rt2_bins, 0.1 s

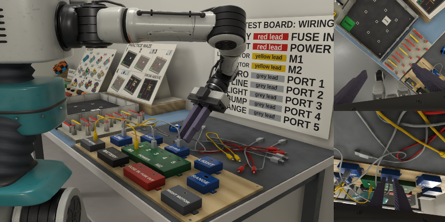R 170 -459 58, -46 53 -71, -75 -66 0, 21. L 439 -43 330, 0 0 -100, 0 -100 0, 128. Base. Camera -709 -447 364, 97 4 -25, 4 -100 0

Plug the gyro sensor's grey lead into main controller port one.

0 133 122 138 128 130 126 214 128 128 128 128 128 128 0 128 128 128
